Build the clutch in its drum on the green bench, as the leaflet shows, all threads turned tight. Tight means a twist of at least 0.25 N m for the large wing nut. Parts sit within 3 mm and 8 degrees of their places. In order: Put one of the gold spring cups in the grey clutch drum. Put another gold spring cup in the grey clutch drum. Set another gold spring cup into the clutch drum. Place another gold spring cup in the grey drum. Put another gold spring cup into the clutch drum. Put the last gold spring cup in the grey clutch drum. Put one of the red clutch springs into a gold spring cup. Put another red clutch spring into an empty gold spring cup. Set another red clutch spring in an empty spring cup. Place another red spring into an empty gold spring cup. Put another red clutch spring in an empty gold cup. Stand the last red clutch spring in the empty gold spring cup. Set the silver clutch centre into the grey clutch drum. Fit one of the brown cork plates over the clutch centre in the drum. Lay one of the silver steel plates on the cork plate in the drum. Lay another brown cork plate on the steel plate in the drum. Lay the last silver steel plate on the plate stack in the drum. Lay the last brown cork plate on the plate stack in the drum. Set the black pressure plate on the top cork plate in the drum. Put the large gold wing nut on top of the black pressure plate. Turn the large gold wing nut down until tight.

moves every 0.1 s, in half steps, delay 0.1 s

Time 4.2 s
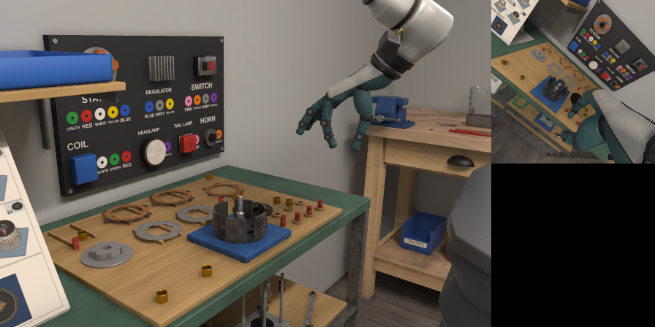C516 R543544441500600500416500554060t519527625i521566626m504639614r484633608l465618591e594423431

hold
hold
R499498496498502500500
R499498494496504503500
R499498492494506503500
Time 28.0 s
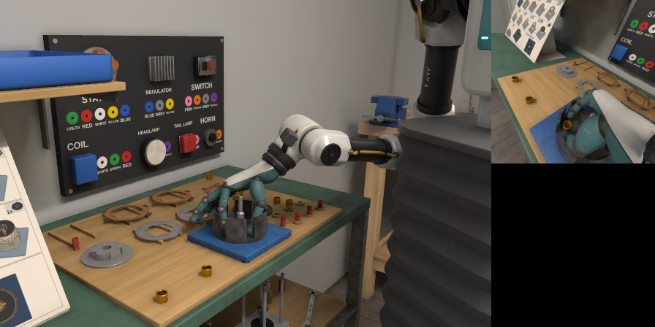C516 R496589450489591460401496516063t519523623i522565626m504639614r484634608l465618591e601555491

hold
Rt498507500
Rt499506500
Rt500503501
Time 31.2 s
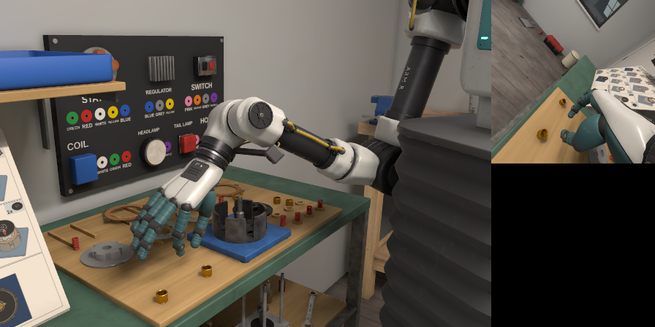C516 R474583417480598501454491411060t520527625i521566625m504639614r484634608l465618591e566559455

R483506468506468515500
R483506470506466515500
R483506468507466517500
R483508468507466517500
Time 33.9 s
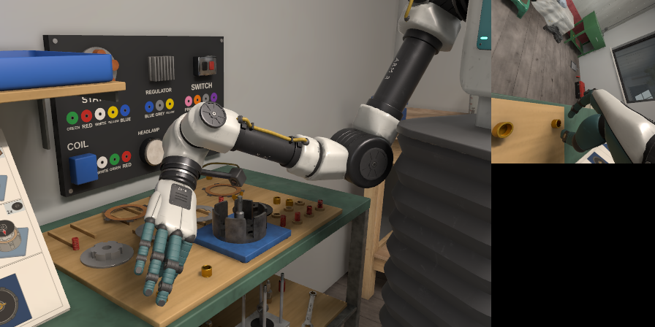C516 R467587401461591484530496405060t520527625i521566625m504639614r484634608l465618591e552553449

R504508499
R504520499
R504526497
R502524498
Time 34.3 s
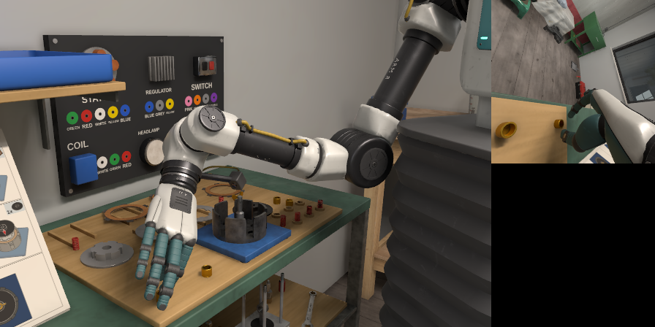C516 R467590401461591484530496405060t520527625i521566625m504639614r484634608l465618591e552553449

R502514500
R502502500
hold
hold
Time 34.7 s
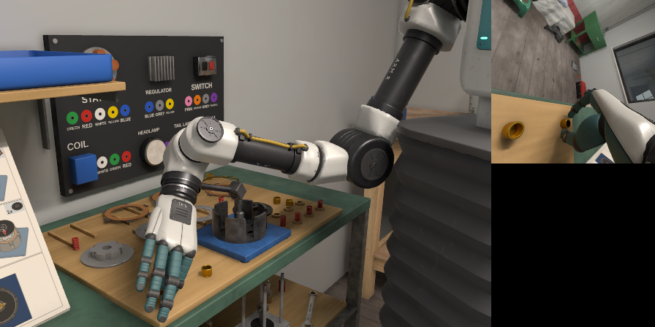C516 R467593401461591484530496405060t520527625i521566625m504639614r484634608l465618591e552553449

hold
Rt500505500i500496500
hold
Ri500496500
Ri500496500
Ri500496500
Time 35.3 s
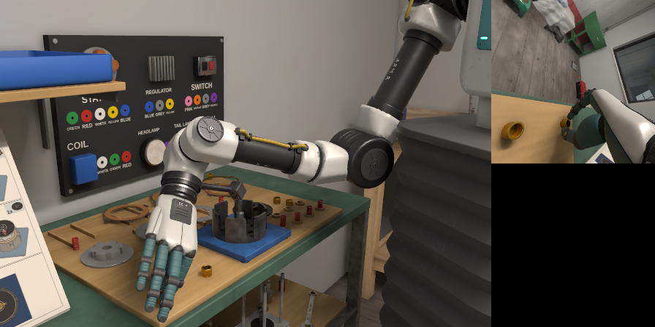C516 R467593401461591484530496405054t520531625i521562625m504639614r484634608l465618591e552553449

Rt500502500i500496500
Rt499503500i501496500
Rt499505499i501496500
Ri500495499
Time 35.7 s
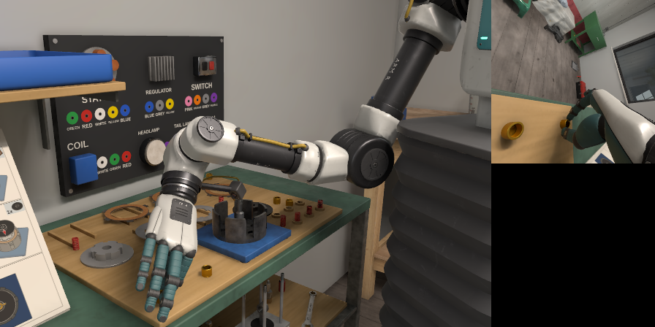C516 R467593401461591484530496405053t519531625i522560626m504639614r484634608l465618591e552553449

Ri499493498
Ri498494498
hold
R502496500
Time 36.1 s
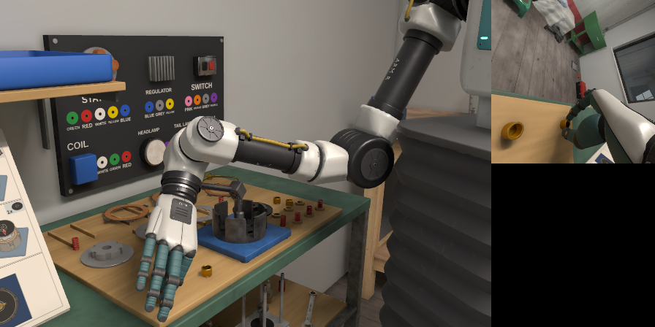C516 R467593401461591484530496405053t518531625i521559626m504639614r484634608l465618591e552553449

R504486501
R505476505500504500500
R511474521500512500500
R518474540500520500500
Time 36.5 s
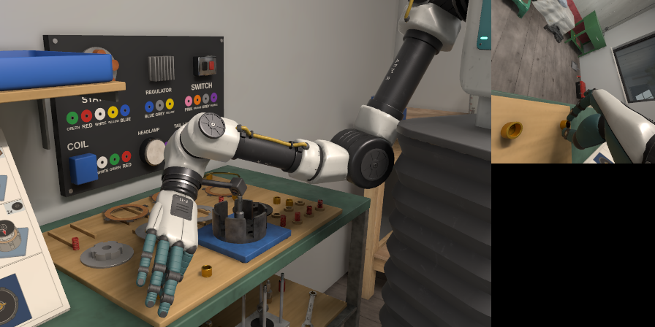C516 R468590402461591485528496404053t518531625i520559626m504639614r484634608l465618591e554554450

R527472557500528500500
R530468568500534500500
R533466574498538500500
R533466574498538500500
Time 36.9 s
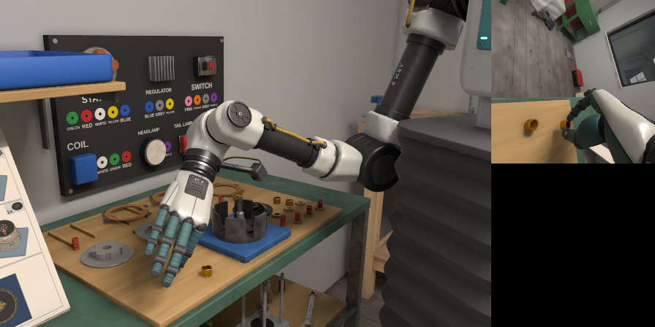C516 R473584415458591493506495400053t518531625i520559626m504639614r484634608l465618591e565559462

R531466572500536500500
R531466572500536500500
R531466572500538500500
R531468572500538502500
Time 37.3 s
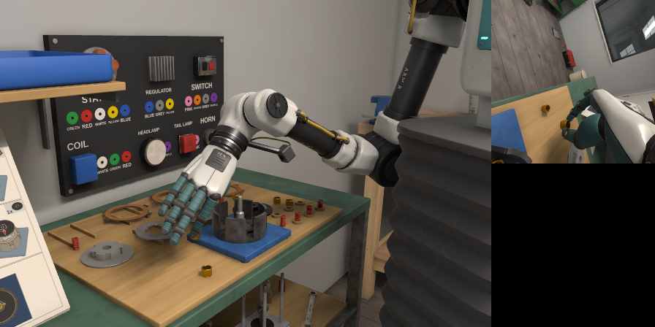C516 R480577432458591504479494403053t518531625i520559626m504639614r484634608l465618591e575559478

R529468573500536502500
R529468573500536500500
R529468573500538500500
R526470567500536500500
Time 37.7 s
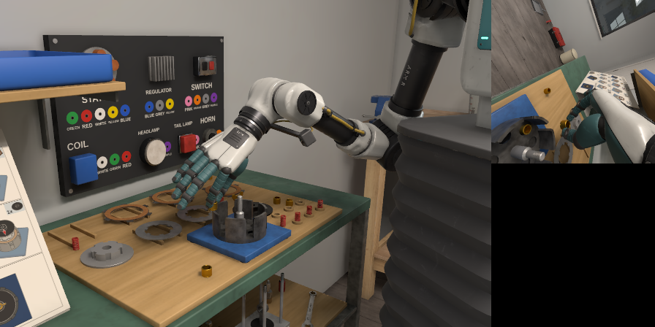C516 R486571449460590515453493412053t518531625i520559626m504639614r484634608l465618591e583553498

R522482549500526500500
R515496534500520500500
R509516523502514500500
R504534512502508500500
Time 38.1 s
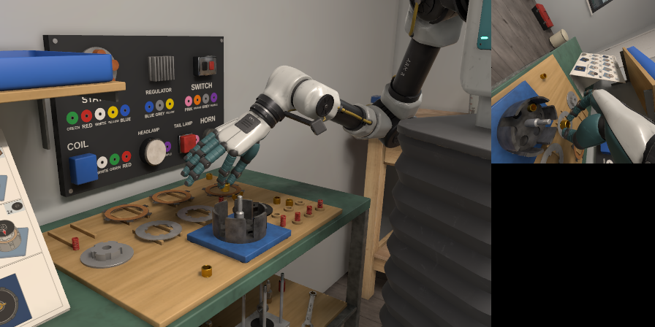C516 R490568460463590522437493423053t518531625i520559626m504639614r484634608l465618591e587546509

R503552504
R500560500
R500552498
R500536498
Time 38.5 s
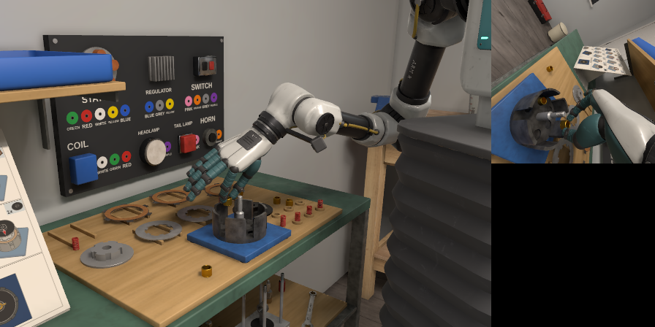C516 R490580461464590523435493424053t518531625i520559626m504639614r484634608l465618591e592550503

R500516498
hold
hold
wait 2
R499498494
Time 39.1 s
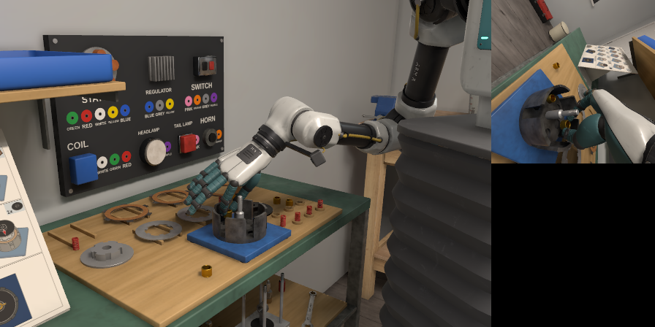C516 R490583461464590523435494424053t518531625i520559626m504639614r484634608l465618591e593551502

R497498494
hold
hold
hold
R499508496502502498500
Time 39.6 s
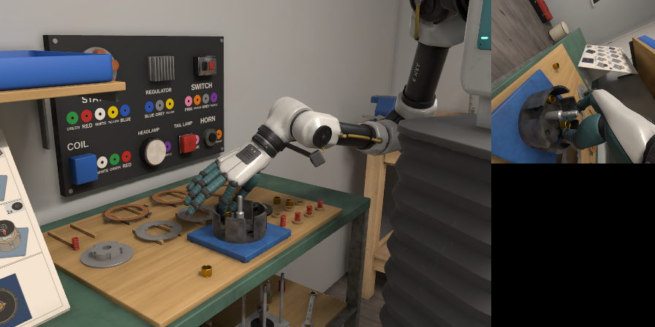C516 R490583461464590523436494424053t518531625i520559626m504639614r484634608l465618591e593552501

R499520496501502496500
R499522496
R499516496502500500500
R499508496
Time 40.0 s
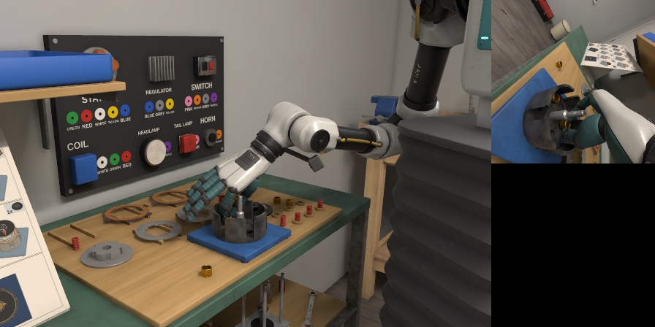C516 R490587461466591524435495424053t518531625i520559626m504639614r484634608l465618591e594554497

R500502498
hold
hold
hold
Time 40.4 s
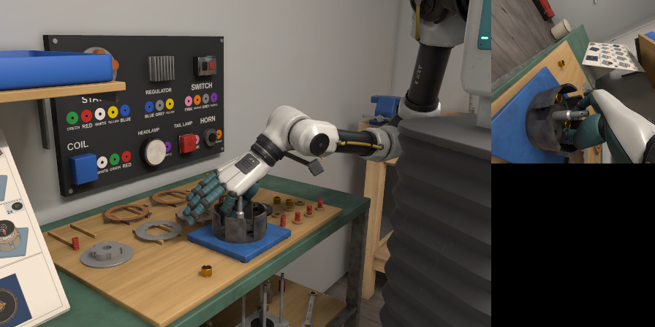C516 R490588461465591525435496424053t518531625i520559626m504639614r484634608l465618591e594554497

hold
hold
R500500498
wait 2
Rt501491500i500504500
Rt503491500i499504500
Rt504490500i499504500
Rt504489500i500504501
Rt504490500i501502500
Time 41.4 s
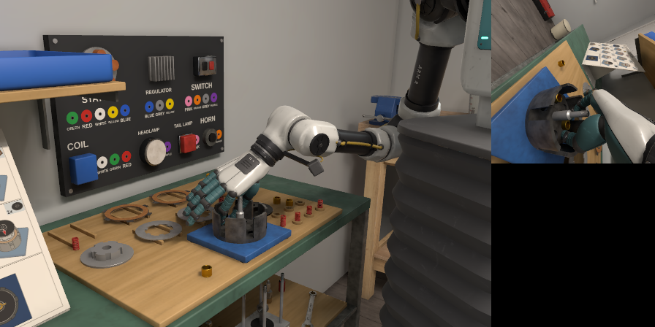C516 R490588461465591525435496424062t519524625i519563626m504639614r484634608l465618591e594554497

Rt503495501
Rt502505501
Rt500507501
Rt498508500
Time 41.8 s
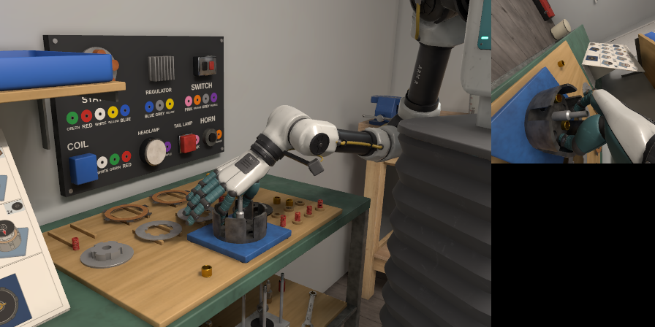C516 R490588461465590525435496424067t520520626i520565626m504639614r484634608l465618591e594554497

Rt498513499
Rt499514498
Rt500508499
Rt502497500
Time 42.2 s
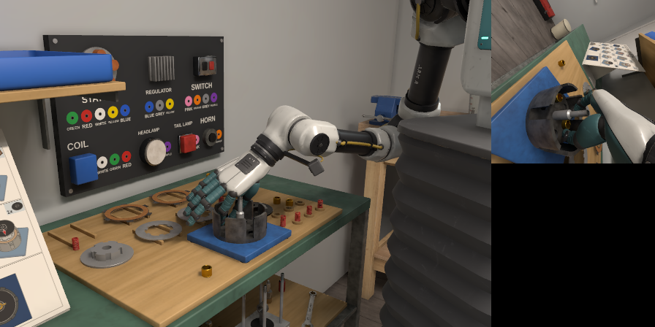C516 R490588461466591525435496424054t517532625i520565626m504639614r484634608l465618591e594554497

Rt504492500i499499501
R499484496t506491500
R500466498t507491500i500499500
R498440498t502496500i501501500
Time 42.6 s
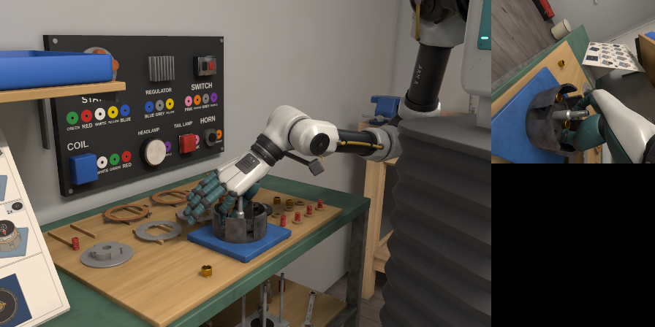C516 R490586461465591525435496424061t521525625i520564627m504639614r484634608l465618591e593553499

R500418498t498502500i501504500
R499414496t496504500
R499424494500498498500t497504500
R498446488500494498500
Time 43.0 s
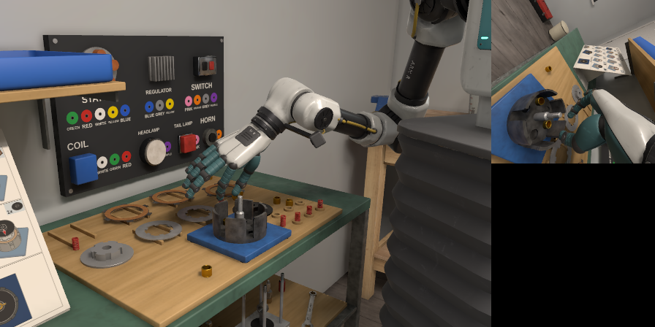C516 R490570461465591524435495424063t520525625i521567627m504639614r484634608l465618591e585547508

R495468481500492500500
R493492469500486500500
R492512457500480500500
R490526445500472500500
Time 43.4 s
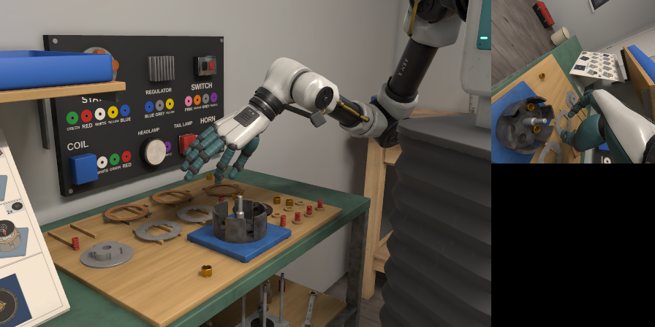C516 R489566456464591521442496419062t519526625i521568627m504639614r484634608l465618591e582551503

R489534437500466500500
R488540433500464500500
R488540431500464500500
R488540431500464500500
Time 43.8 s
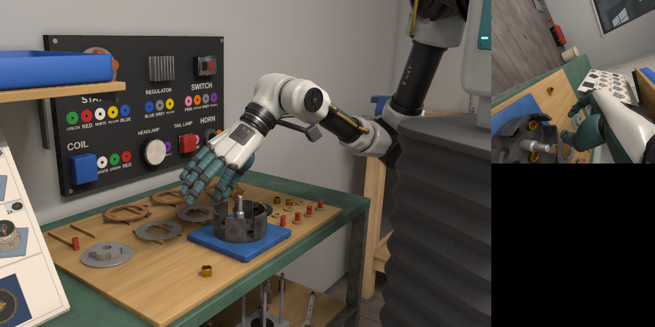C516 R487574443460591512463496407061t519526625i521568627m504639614r484634608l465618591e581558485

R488538431500462500500
R488538431498462500500
R488538433498464500500
R490532445500470502500
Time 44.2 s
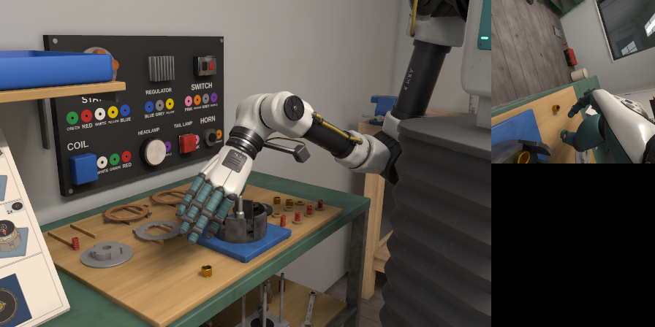C516 R484583428458591500490496401061t519526625i521568627m504639614r484634608l465618591e576561471

R492522459500478502500
R496510476500488500500
R501502490
R502498498
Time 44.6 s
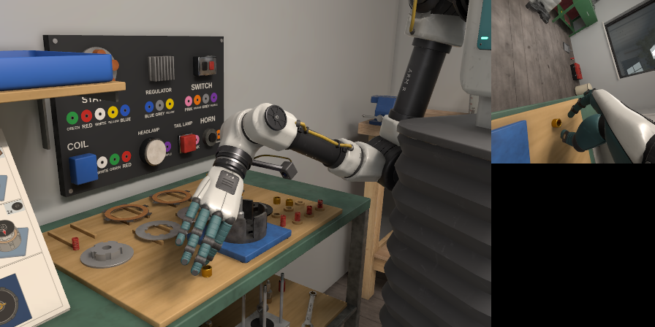C516 R483587420458591495504496400061t519526625i521568627m504639614r484634608l465618591e573561466

hold
hold
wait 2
R502496500
hold
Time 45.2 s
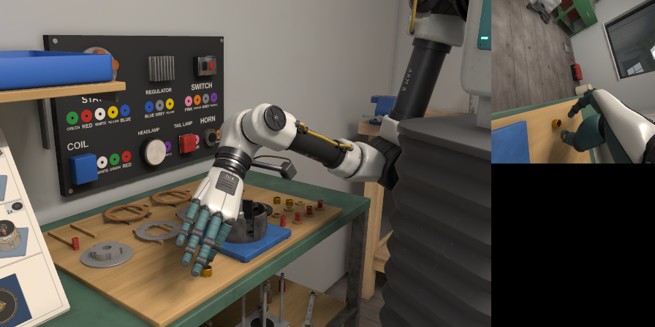C516 R483587420458591495504496400061t519526625i521568627m504639614r484634608l465618591e573561466

hold
hold
R502510498500498500500
R501522496
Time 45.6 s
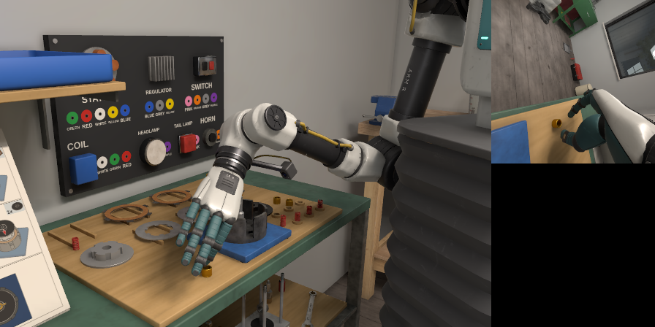C516 R483588420458591494504496400061t519526625i521568627m504639614r484634608l465618591e573561466

R501526496
R502522498
R502514498
hold
